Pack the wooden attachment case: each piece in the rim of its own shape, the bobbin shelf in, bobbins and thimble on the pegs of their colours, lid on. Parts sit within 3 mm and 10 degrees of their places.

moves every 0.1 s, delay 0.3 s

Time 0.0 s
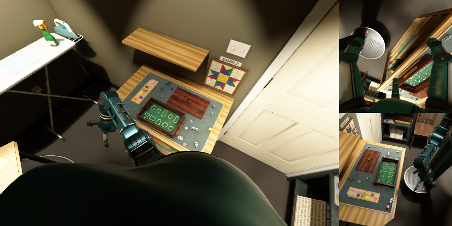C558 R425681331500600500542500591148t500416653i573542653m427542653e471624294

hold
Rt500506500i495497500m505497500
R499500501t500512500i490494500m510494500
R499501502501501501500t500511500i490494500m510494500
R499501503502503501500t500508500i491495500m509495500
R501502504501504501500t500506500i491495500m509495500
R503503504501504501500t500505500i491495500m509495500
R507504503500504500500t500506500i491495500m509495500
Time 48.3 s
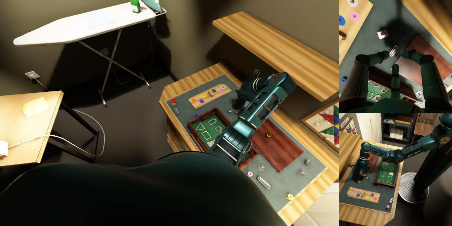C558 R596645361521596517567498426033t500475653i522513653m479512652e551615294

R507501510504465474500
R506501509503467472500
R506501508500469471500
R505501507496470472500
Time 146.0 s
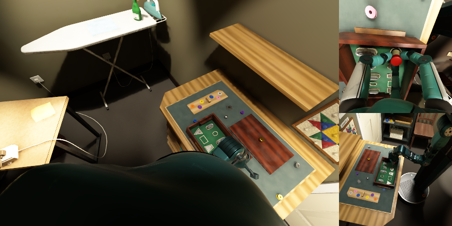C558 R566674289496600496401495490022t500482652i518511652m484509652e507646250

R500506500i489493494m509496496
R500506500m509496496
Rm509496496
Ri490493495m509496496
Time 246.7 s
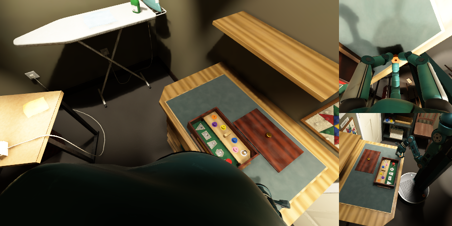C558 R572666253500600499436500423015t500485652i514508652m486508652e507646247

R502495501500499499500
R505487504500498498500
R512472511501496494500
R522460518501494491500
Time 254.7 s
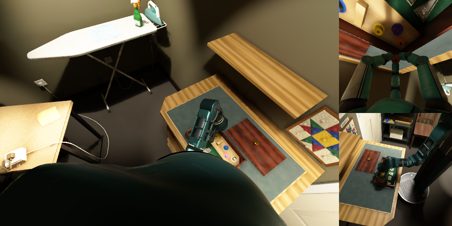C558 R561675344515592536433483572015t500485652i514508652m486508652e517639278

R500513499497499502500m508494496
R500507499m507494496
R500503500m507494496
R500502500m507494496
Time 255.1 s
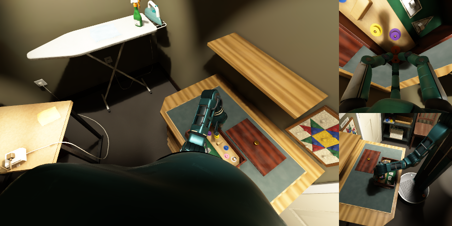C558 R559682346502599513422493562015t500485652i514508652m486508652e520634288

Rm507494496
Rm508494496
Rm508494496
Rm508494496
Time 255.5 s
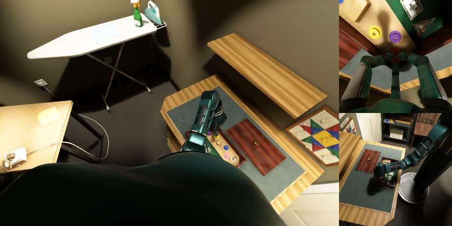C558 R559684346501599513422493562015t500485652i514508652m486508652e521634288

Rm507494496
Rm508494496
Rm508494496
Rm508494496
Rm508494496
Rm508494496
Rm508494496
Rm508494496
Rm508494496
Ri493496497m508494496
R500500500499500500500m508493496
R500501500m508493496
R500502501m508494496
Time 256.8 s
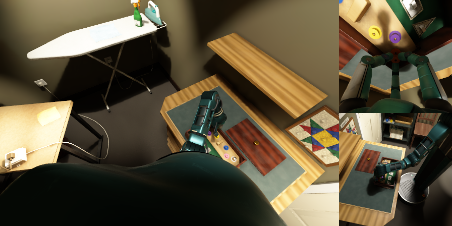C558 R559684346501599513422493562015t500485652i514508652m486508652e521634288

R500503500500500499500m507494496
R500505500m508494496
R499508500m508493496
R500509500m508493496
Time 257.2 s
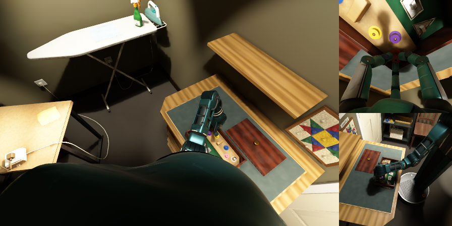C558 R559684346501599512422493563015t500485652i514508652m486508652e521633289

R500508500m508493496
R500506500m508493495
Rm507494495
Rm507494496
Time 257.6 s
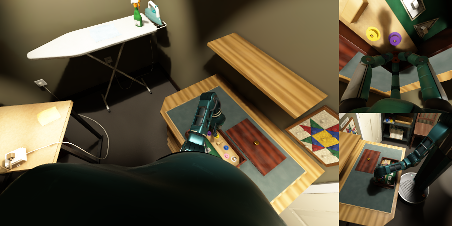C558 R559687346502599512422494562015t500485652i514508652m486508652e520634288

Rm507494496
Rm507494496
Rm507494496
Rm507494496
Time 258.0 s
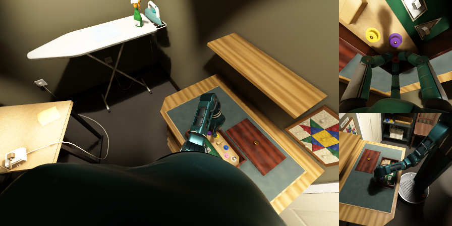C558 R559688346503599513422494563015t500485652i514508652m486508652e520634289

Rm507494496
R499499500i492495496m507494496
R499494500m507494496
R500490501m507494496
R500487501499500500500m507494496
R500491500m507494496
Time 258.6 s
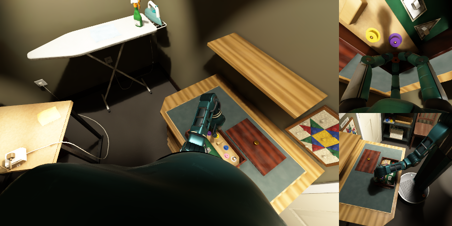C558 R559688346502599513422494563015t500485652i514508652m486508652e520634288

Rm507493496
Rm507493496
Rm507493496
Rm507493496
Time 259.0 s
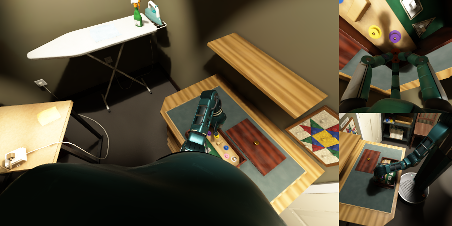C558 R559684346502599512422494563015t500485652i514508652m486508652e520633289

Ri493495496m507493496
Rm507493496
Rm507493496
Rm507493496
Rm507493496
Rm507493496
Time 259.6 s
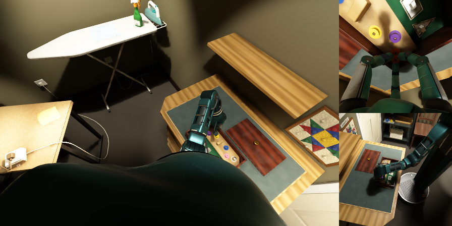C558 R559684346502599512422494563015t500485652i514508652m486508652e520633289

Rm507493496
Rm507493496
Rm507493496
Rm507493496
Rm507493496
R500501500m507493496
R500502499m507493496
R500504499m507493496
R500505500m507493496
R500507500m507493496
R500509500m507493496
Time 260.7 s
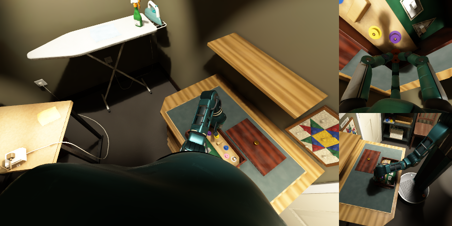C558 R559684346502599512422494563015t500485652i513508652m486508652e520633289

R500508500m507493496
R500506500m507493496
Rm507493496
Rm507493496
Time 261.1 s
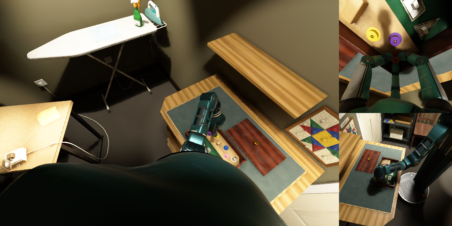C558 R559688346502599512422494563015t500485652i513508652m486508652e520634289

Rm507493496
Rm507493496
Rm507493496
Rm507493496
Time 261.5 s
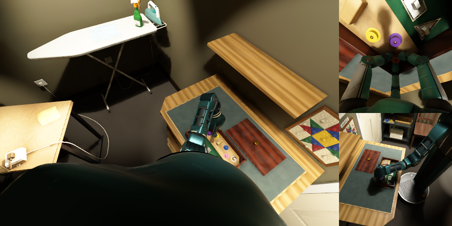C558 R559688346502599512422494563015t500485652i514508652m486508652e520634289

Rm507493496
R499499500m507493496
R499495500m507493496
R500490501m507493496
R500487500m507493496
R500491500m507493496
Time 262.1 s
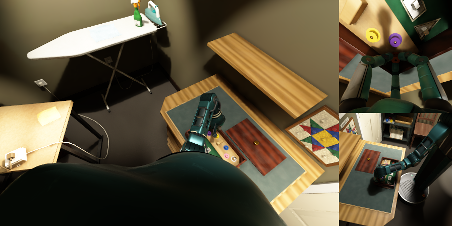C558 R559688346502599512422494563015t500485652i514508652m486508652e520634288

Rm507493496
Rm507493496
Rm507493496
Rm507493496
